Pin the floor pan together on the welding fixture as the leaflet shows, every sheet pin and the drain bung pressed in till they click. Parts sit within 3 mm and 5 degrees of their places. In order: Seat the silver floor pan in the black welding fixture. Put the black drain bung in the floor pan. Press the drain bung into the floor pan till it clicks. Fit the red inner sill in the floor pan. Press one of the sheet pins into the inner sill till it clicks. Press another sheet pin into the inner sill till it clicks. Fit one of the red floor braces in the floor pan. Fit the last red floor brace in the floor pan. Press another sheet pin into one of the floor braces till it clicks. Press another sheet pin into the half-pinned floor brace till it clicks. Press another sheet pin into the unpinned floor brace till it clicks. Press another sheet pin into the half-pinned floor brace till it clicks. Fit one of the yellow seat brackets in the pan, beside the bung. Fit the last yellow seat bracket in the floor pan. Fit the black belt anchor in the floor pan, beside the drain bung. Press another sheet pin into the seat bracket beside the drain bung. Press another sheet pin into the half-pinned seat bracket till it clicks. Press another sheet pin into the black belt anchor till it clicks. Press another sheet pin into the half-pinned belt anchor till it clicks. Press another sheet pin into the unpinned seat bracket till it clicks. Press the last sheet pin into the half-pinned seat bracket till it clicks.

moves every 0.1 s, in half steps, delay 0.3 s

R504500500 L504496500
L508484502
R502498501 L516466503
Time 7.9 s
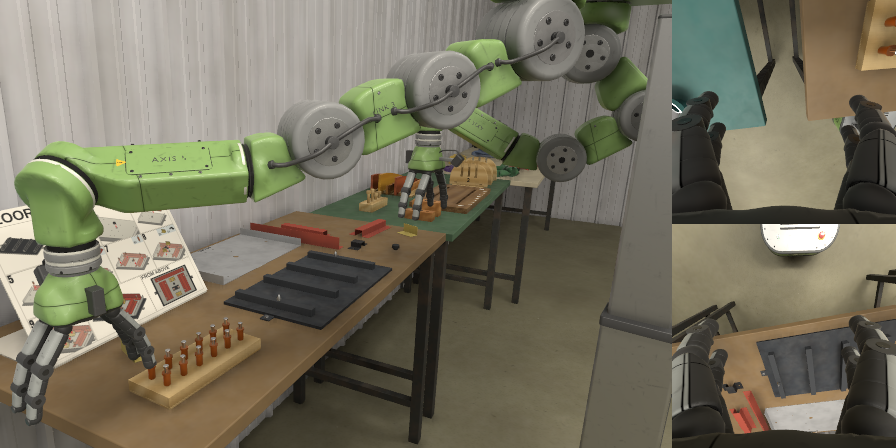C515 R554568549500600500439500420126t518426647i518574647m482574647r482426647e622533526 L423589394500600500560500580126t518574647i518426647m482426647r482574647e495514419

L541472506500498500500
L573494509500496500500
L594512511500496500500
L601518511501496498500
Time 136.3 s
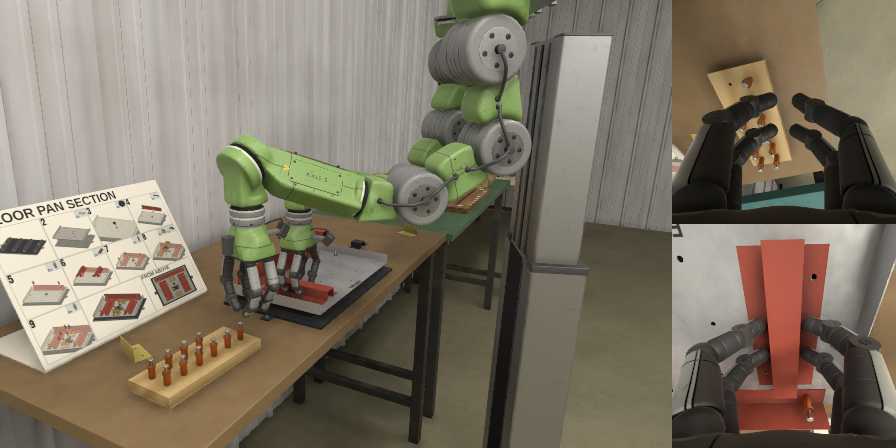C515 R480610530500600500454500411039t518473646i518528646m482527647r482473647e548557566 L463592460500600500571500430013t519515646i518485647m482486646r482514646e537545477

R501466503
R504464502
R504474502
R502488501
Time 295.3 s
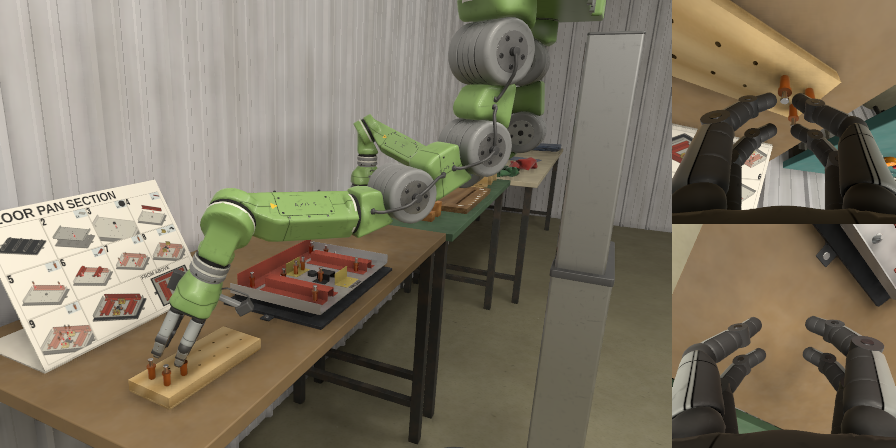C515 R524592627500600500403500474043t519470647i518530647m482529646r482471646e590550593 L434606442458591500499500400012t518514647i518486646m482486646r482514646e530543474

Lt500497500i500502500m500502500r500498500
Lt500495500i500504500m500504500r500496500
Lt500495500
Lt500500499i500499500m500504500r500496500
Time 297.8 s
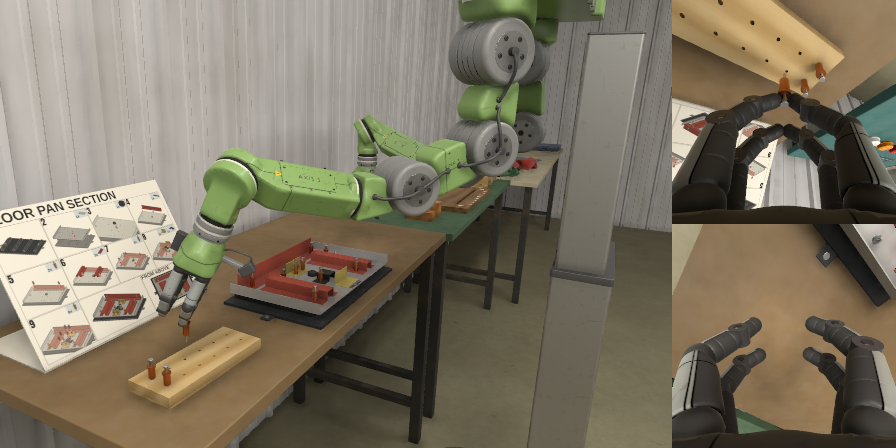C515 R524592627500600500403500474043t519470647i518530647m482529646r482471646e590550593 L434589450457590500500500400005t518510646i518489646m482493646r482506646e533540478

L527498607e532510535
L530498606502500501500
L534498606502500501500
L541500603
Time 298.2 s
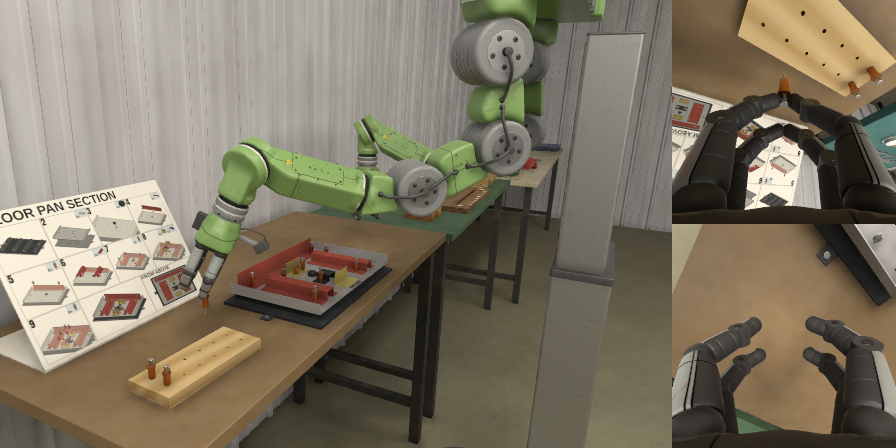C515 R524592628500600500403500474043t519470647i518530647m482529646r482471646e590550593 L438588476458591499501499400004t518510646i518489646m482494646r482506646e541544488

L546500601
L550500601
L554498598502498501500
L560500594
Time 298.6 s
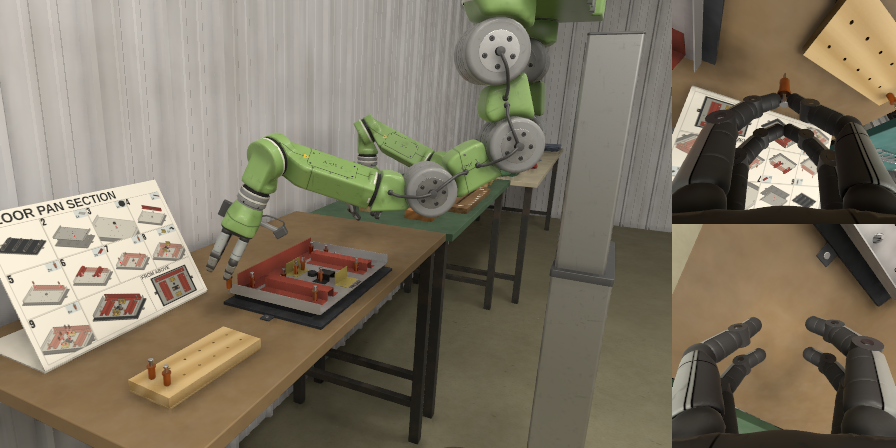C515 R524592628500600500403500474043t519470647i518530647m482529646r482471646e590551593 L445588499458591499501500400004t518510646i518489646m482494646r482506646e549545494

L564500589501500498500
L568500587501500498500
L571498584
L577500582
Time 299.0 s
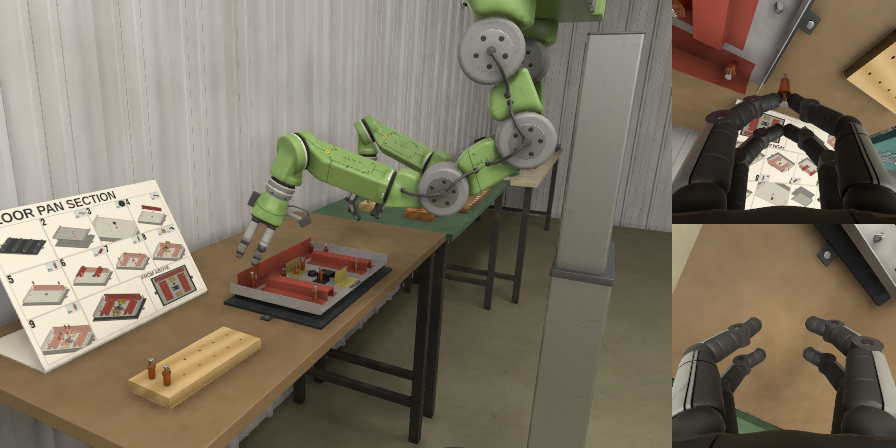C515 R524592628500600500403500474043t519470647i518530647m482529646r482471646e590550593 L457588520457590499502500400004t518510646i518489646m482494646r482506646e557545497

L578500578501500498500
L582500575
L584500570501498498500
L584502566
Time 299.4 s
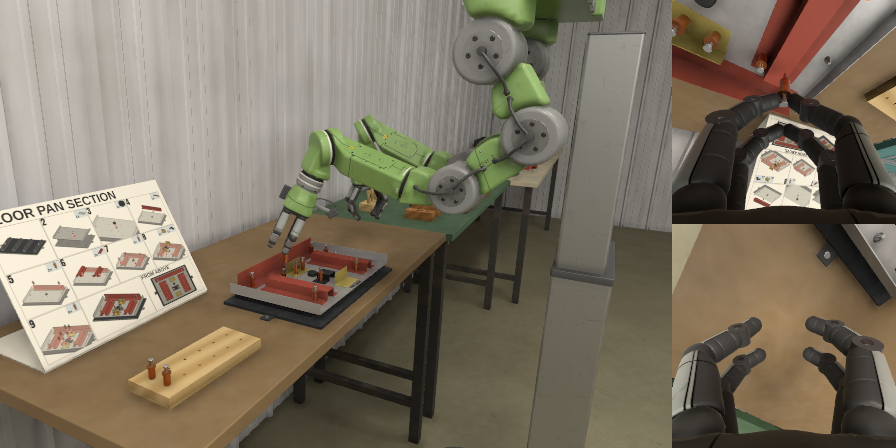C515 R524592628500600500403500474043t519470647i518530647m482529646r482471646e590550593 L470588536457590498503500400004t518510646i518489646m482494646r482506646e562545497

L572514553
L553528538
L528536520
L510536507
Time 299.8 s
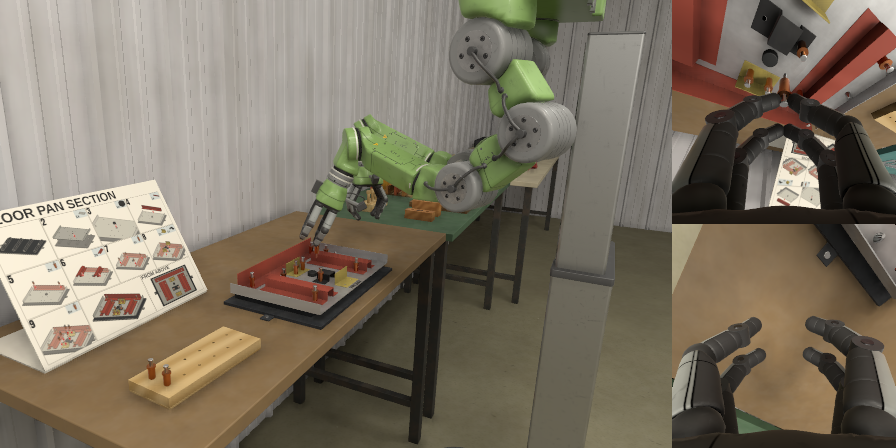C515 R524592628500600500403500474043t519470647i518530647m482529646r482471646e590550593 L490589554457590498504499400004t518510646i518489646m482494646r482506646e566544496

L502536501
L501532498
L501518498
hold
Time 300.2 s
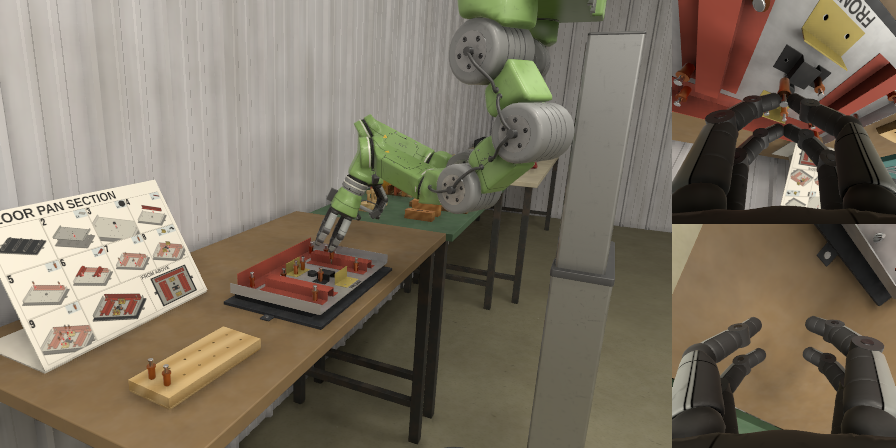C515 R524592628500600500403500474043t519470647i518530647m482529646r482471646e590551593 L495595558458591498504499400004t518510646i518489646m482494646r482506646e566545497

hold
hold
hold
L502500496
hold
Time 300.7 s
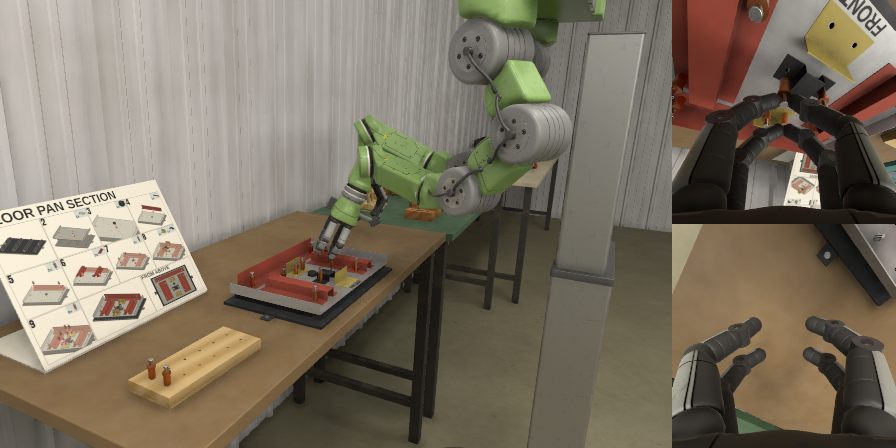C515 R525592628500600500403500474043t519470647i518530647m482529646r482471646e590551593 L495600558458591498504500400004t518510646i518489646m482494646r482506646e566546496

hold
L501500498
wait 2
L503500497502500501500
L504502495504500500500
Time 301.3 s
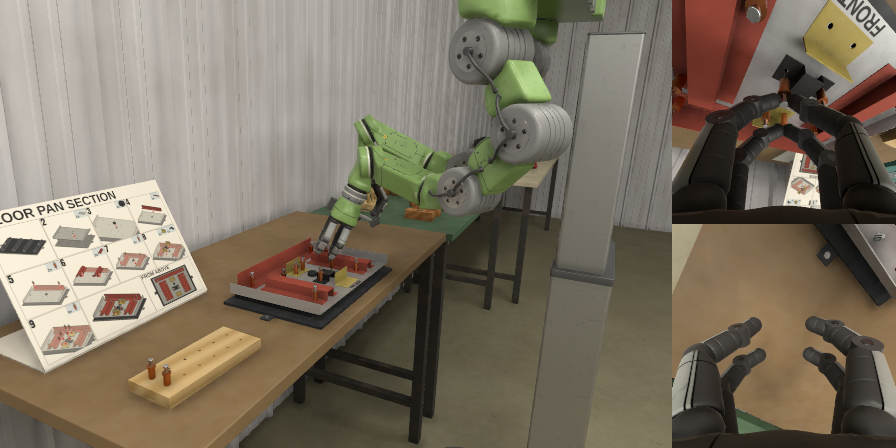C515 R524592628500600500403500474043t519470647i518530647m482529646r482471646e590551593 L495600558458591498504500400004t518510646i518489646m482494646r482506646e566546496

L503504495
L500504496
L498506499
L498506499
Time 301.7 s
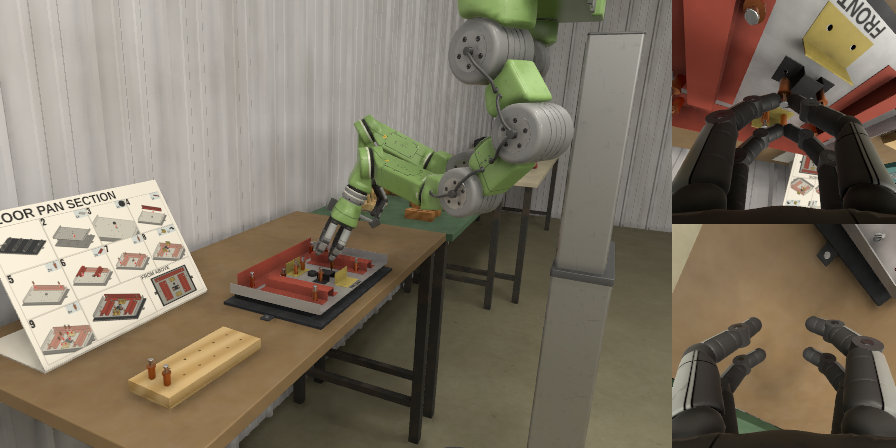C515 R524592628500600500403500474043t519470647i518530647m482529646r482471646e590551593 L495600557458591499504501400004t518510646i518489646m482494646r482506646e567546495

L500506500
L503506499
L503504499
Lt500498499i500504499m500504498r500496498
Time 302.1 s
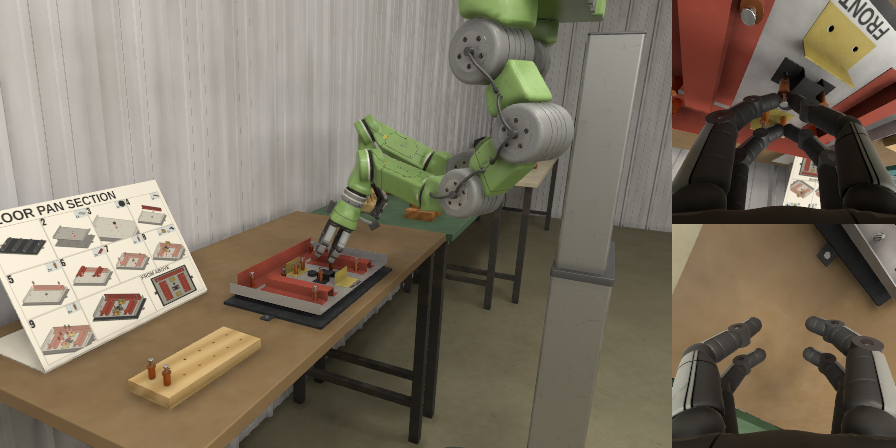C515 R524592628500600500403500474043t519470647i518530647m482529646r482471646e590551593 L495602557458591500504501400004t518510646i518489646m482494646r482506646e567547495

hold
hold
L501504498t500495498i500508497m500508497r500492497
L501508498t500493498i500509497m500509496r500491496
